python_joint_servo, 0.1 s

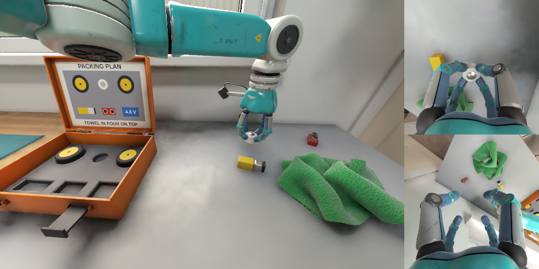R joints 99 52 -57 72 98 -115 -45, 524 -246 388, 0 0 -100, 0 100 0, 59, tips 0 -36 123, 36 0 123, 0 36 123, -36 0 123. L joints 79 3 -67 53 -110 87 101, 502 -47 56, 2 0 -100, 78 63 2, 26, tips 0 19 123, 19 0 122, 0 -20 123, -20 0 123. Torso joints 388. Base. Head 12 33. Camera 165 19 259, 82 18 -55, 21 -98 0
right.servo_j([1.725, 0.901, -0.988, 1.251, 1.709, -2.014, -0.785])
right.gripper.move(0.059)
right.move_thumb(0.000, -0.036, 0.123)
right.move_index(0.036, 0.000, 0.123)
right.move_middle(0.000, 0.036, 0.123)
right.move_ring(-0.036, 0.000, 0.123)
left.servo_j([1.381, 0.061, -1.163, 0.926, -1.918, 1.510, 1.768])
left.gripper.move(0.026)
left.move_thumb(0.000, 0.019, 0.123)
left.move_index(0.019, 0.000, 0.122)
left.move_middle(0.000, -0.020, 0.123)
left.move_ring(-0.020, 0.000, 0.123)
torso.move(0.388)
base.move(0.000, 0.000, 0.000)
head.move(0.216, 0.576)

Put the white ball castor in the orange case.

right.servo_j([1.726, 0.900, -0.988, 1.251, 1.709, -2.015, -0.784])
right.gripper.move(0.060)
right.move_thumb(0.000, -0.037, 0.123)
right.move_index(0.037, 0.000, 0.124)
right.move_middle(0.000, 0.037, 0.124)
right.move_ring(-0.037, 0.000, 0.124)
left.servo_j([1.397, 0.163, -1.131, 1.120, -1.885, 1.597, 1.869])
left.gripper.move(0.011)
left.move_thumb(0.000, 0.002, 0.114)
left.move_index(-0.001, 0.000, 0.111)
left.move_middle(0.000, 0.003, 0.110)
left.move_ring(0.004, 0.000, 0.110)
